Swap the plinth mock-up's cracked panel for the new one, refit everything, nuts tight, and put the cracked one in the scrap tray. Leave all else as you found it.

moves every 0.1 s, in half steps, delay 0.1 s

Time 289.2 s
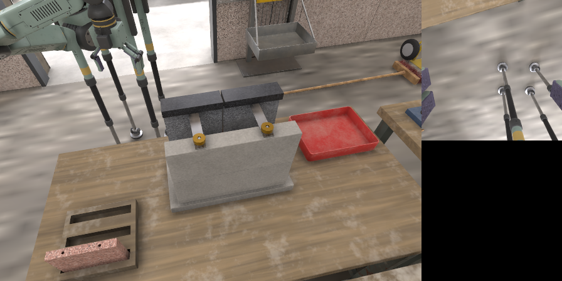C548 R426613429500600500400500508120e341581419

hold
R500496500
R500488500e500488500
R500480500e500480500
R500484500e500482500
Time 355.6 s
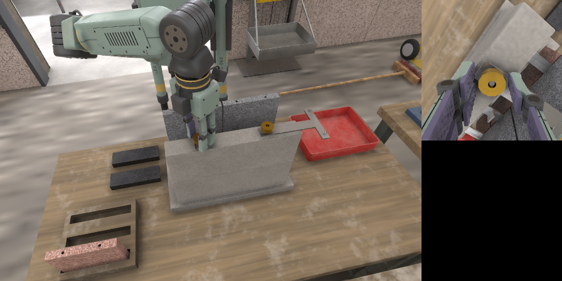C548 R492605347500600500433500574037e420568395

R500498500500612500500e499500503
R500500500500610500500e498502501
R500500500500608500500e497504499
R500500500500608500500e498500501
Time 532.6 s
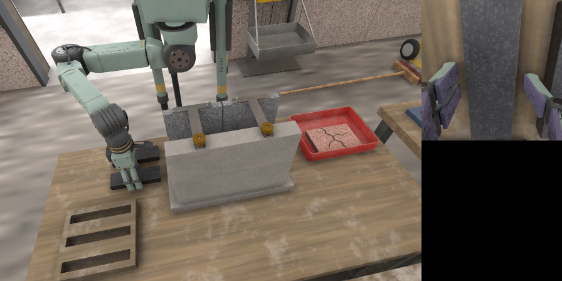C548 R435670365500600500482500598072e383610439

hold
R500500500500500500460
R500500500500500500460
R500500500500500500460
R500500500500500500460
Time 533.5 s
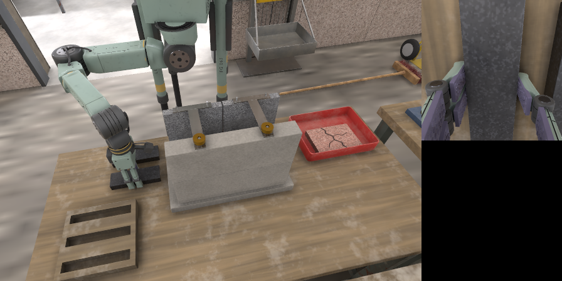C548 R435671365500600500482500598052e383611439

R500500500500500500490
hold
hold
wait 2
R500468500
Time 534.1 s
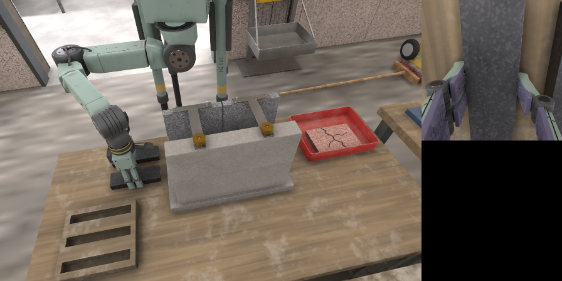C548 R435671365500600500482500598051e383611439

R500434500
R500400500
R500384500
R500378500
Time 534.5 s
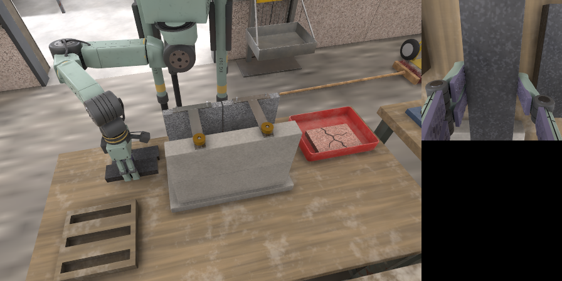C548 R435657365500600500482500598051e383605439

R500382500e513424500
R500382500e519410506
R499380498e521418505
R502382499e520438499
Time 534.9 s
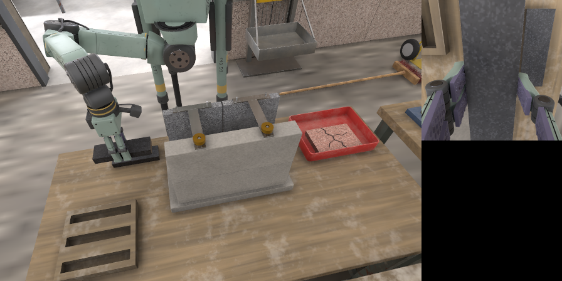C548 R435632365500600500482500598051e386589440

R504384500e520446491
R515386503e524442490
R533396507e527444486
R564418514e528450476
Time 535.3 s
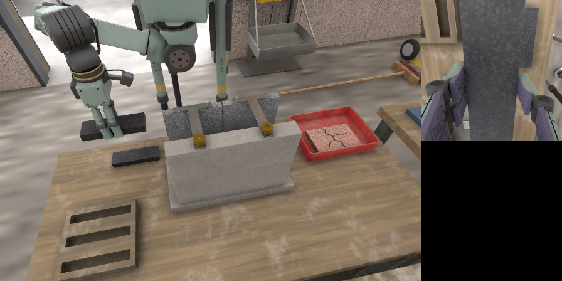C548 R437609366500600500482500598051e390577439

R590444520e527464465
R604474522e526470464
R612490524e530466463
R615500525e530472455
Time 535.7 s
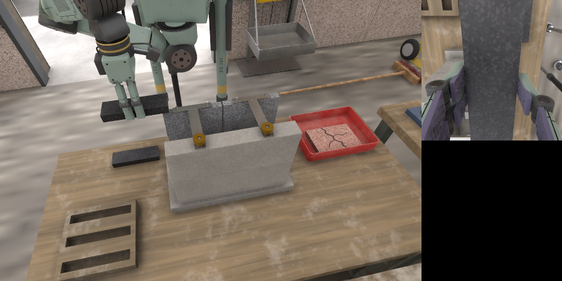C548 R455599370499600500482500598051e396568433

R615502525e531490434
R612502524e534502419
R615500525e542506408
R612500524e552506407
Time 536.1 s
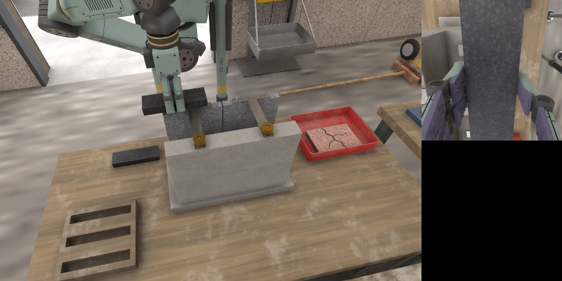C548 R479599375499600500482500598051e403565420

R615500525e564502407
R615502525e574502409
R615500525e583504409
R615500525e593506415
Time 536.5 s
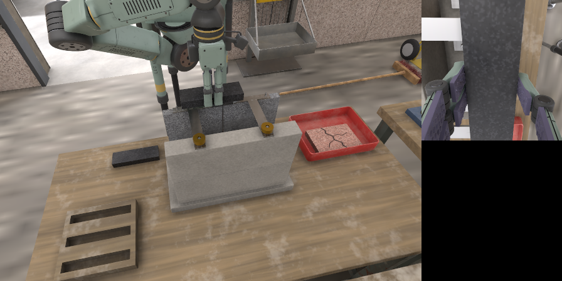C548 R503600381499600500482500598051e416565401

R610500523e597510422
R593502518e585504443
R570504513
R538502507
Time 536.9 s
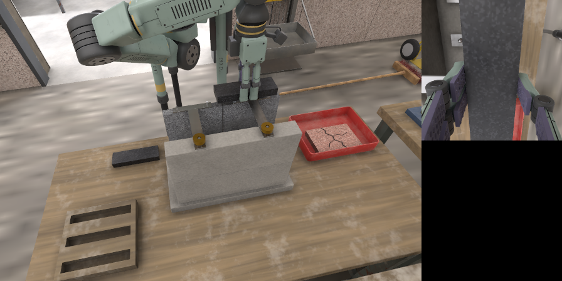C548 R524601386499600500482500598051e436566386

R513500502
hold
hold
R500504500
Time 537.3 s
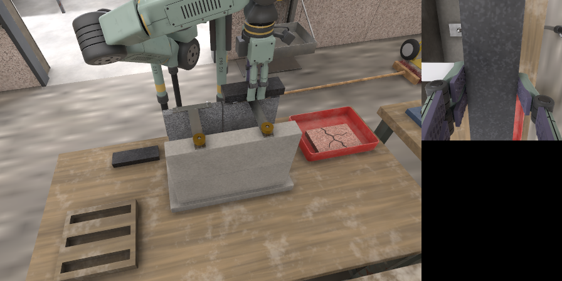C548 R527601386500600500482500598051e440565384

R500512500
R500520500
R498520501
R500510500
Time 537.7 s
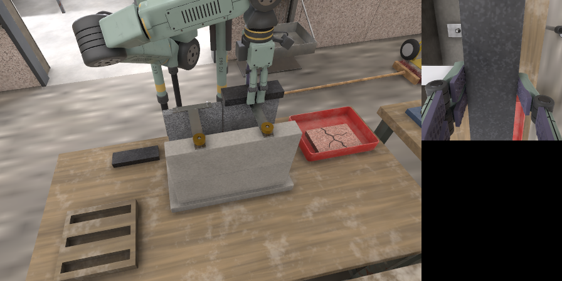C548 R527605386500600500482500598051e440566384

hold
hold
R500502500500500500517
hold
hold
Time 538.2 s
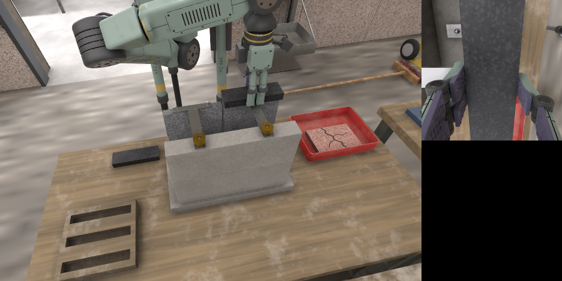C548 R527605386500600500482500598052e439567384

hold
hold
hold
R500488500
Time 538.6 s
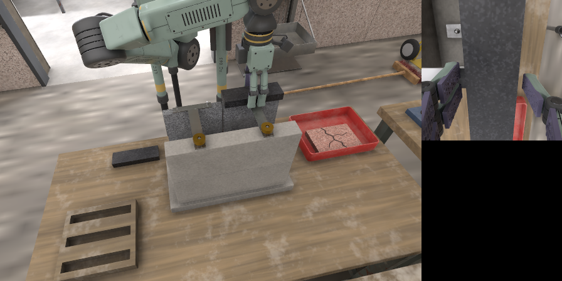C548 R527606386500600500482500598069e439567384

R500464500
R491454500
R476466501
R449482502500500500503
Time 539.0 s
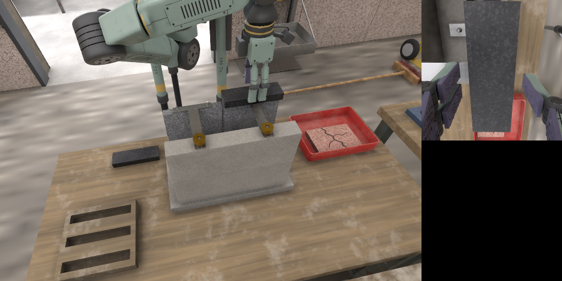C548 R526600386500600500482500598069e440565385

R423494500
R401498501
R392500501
R388500503
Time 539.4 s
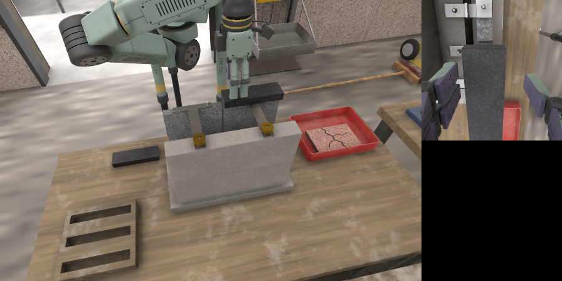C548 R512598386500600499482501598072e427569389

R386500504e408526569
R388500503e409508593
R388500503501500502500e414494616
R391500504e428498615
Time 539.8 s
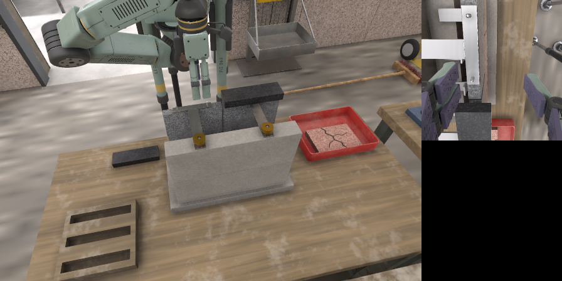C548 R489598387501600499482501598072e408575403

R391500504e438500619
R388500503e449496626
R388500503e465492625
R390502502e475496615
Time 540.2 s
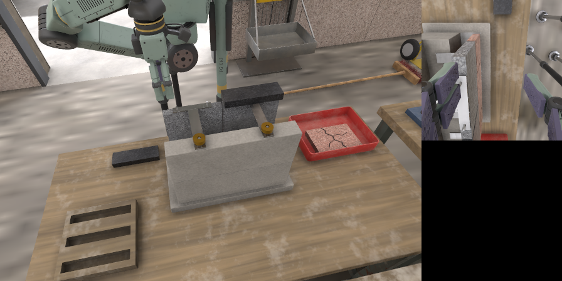C548 R466598387501600500482500598072e394575428

R390506502e481504601
R394520502e487508595
R403542501e492510588
R424566502e494518574
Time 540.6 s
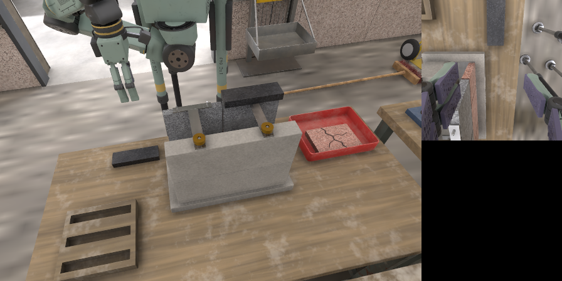C548 R443600387501600500482500598072e389576450

R446590501e491530555
R472606499e495522546
R490608498e495520530
R498610501e491532518
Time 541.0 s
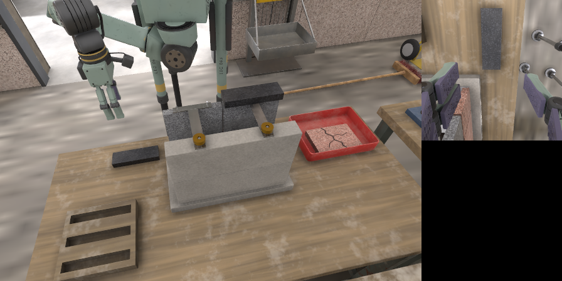C548 R431617387500600500482500598072e387581462

R500610500e486546507
R500612500e486550503
R502612499e487550500
R503600501
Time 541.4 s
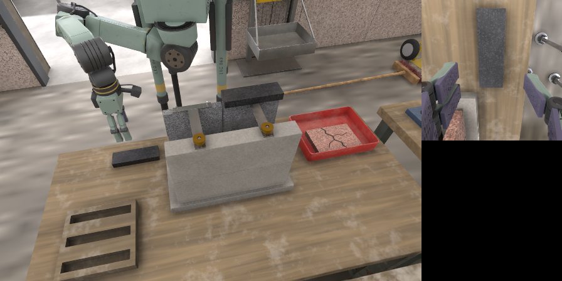C548 R430640387500600500482500598072e385589465

R502578499
R500550500
R500524500
hold
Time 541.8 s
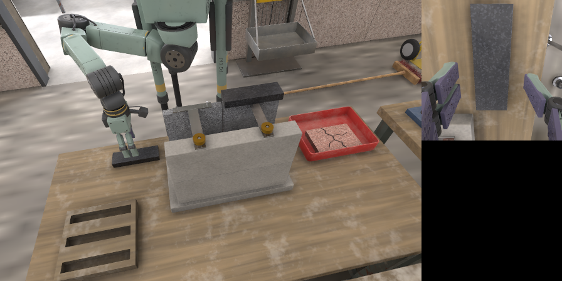C548 R431657387500600500482500598072e383596464

hold
R500528500
R500558500
R501570502
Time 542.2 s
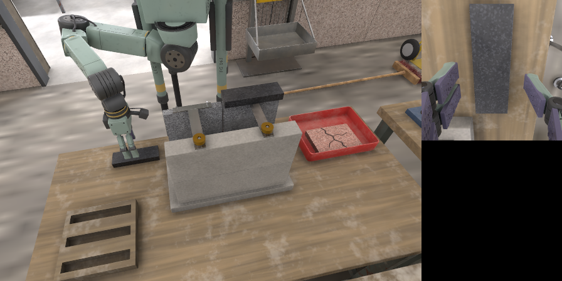C548 R431659387500600500482500598072e383597464

R501556502
R500534500
R500512500
hold
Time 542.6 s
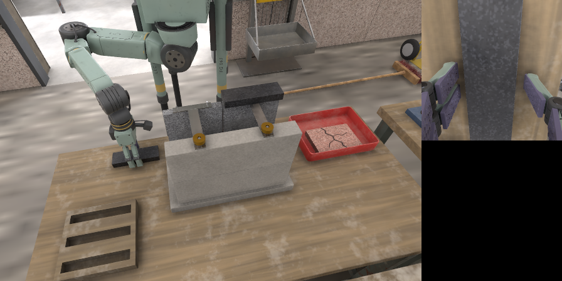C548 R431671388500600500482500598072e382603464

R500500500500500500460
R500500500500500500460
R500500500500500500460
R500500500500500500460
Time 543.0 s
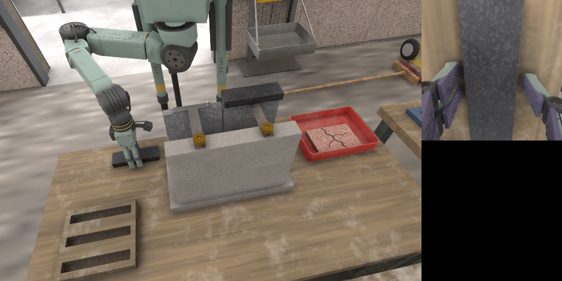C548 R431671387500600500482500598065e382603463

R500500500500500500460
R500500500500500500490
R500500500500500500490
R500500500500500500490
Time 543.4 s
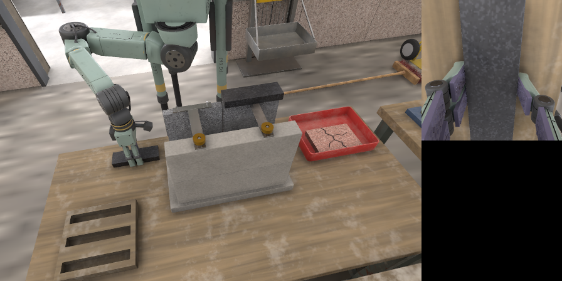C548 R431671387500600500482500598052e382603464

hold
hold
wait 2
R500468500
R500434500
